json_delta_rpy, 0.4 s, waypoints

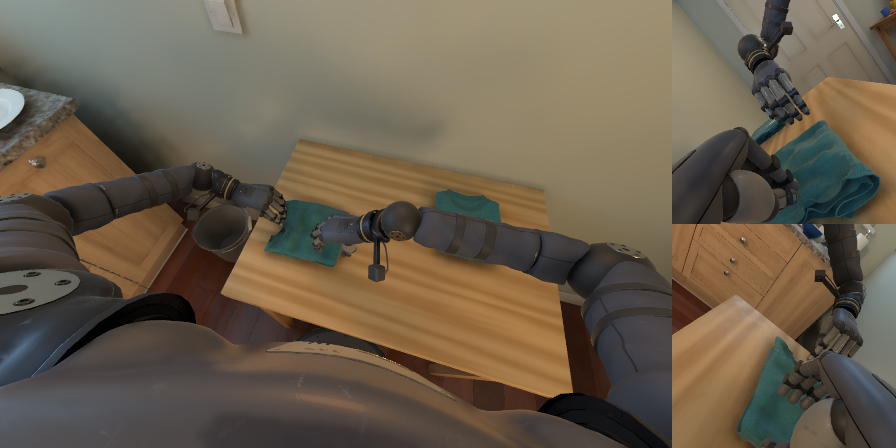R 358 78 853, 1 13 -99, 5 99 13, 45, tips 15 17 124, 21 77 125, 4 77 125, -13 77 122, -28 80 109. L 421 246 827, -2 -52 -85, 4 85 -52, 0, tips 15 -44 125, 21 -53 126, 4 -49 125, -13 -50 121, -27 -52 109. Camera 115 15 1431, 48 11 -87, 22 -98 0

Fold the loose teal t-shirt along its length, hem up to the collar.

{"right": {"position": {"x": -0.2, "y": -0.9, "z": 0.0}, "rotation": {"roll": 0.5, "pitch": 0.0, "yaw": 0.0}, "thumb": {"thumb_x": -0.1, "thumb_y": 0.3, "thumb_z": 0.0}, "index": {"index_x": 0.0, "index_y": -0.1, "index_z": 0.0}, "middle": {"middle_x": 0.0, "middle_y": -0.4, "middle_z": -0.3}, "ring": {"ring_x": 0.0, "ring_y": 0.6, "ring_z": -0.5}, "little": {"little_x": 0.0, "little_y": 0.2, "little_z": 0.0}}, "left": {"position": {"x": 0.6, "y": 6.3, "z": 4.0}, "rotation": {"roll": -3.5, "pitch": 0.4, "yaw": 0.1}, "thumb": {"thumb_x": 1.1, "thumb_y": -4.6, "thumb_z": -2.1}, "index": {"index_x": 0.0, "index_y": 4.8, "index_z": -2.0}, "middle": {"middle_x": 0.0, "middle_y": -1.7, "middle_z": 0.5}, "ring": {"ring_x": 0.0, "ring_y": -1.1, "ring_z": 0.1}, "little": {"little_x": 0.2, "little_y": -0.8, "little_z": 0.1}}}
